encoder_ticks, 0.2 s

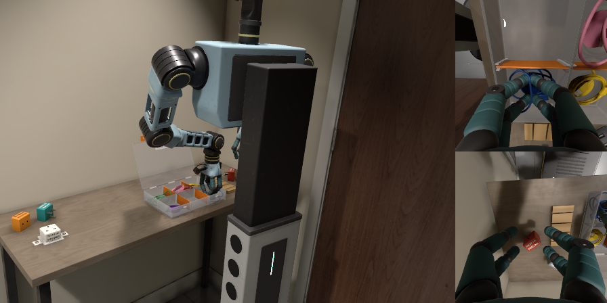R joints -7 -1 11 115 0 -108 -106, 360 -291 896, 0 0 -100, -10 99 0, 40, tips 19 -28 131, 19 28 131, -19 28 131, -19 -28 131. L joints 36 -1 -89 71 38 -76 -93, 304 -82 789, -2 -1 -100, 99 15 -2, 0, tips 19 5 133, 19 -9 133, -19 -6 132, -19 7 132. Torso joints 836. Base. Camera -864 750 1465, 75 -58 -33, -59 -80 8
1971,2036,2169,3359,2052,815,838,40,19,-28,131,19,28,131,-19,28,131,-19,-28,131,2459,2032,1035,2854,2483,1182,991,0,19,5,133,19,-9,133,-19,-6,132,-19,7,132,836,0,0,2048

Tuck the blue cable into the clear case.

1971,2036,2169,3359,2052,815,838,40,19,-28,131,19,28,132,-19,28,131,-19,-28,131,2460,2031,1052,2842,2518,1179,962,0,19,1,131,19,0,132,-19,-1,131,-19,0,131,835,0,0,2048
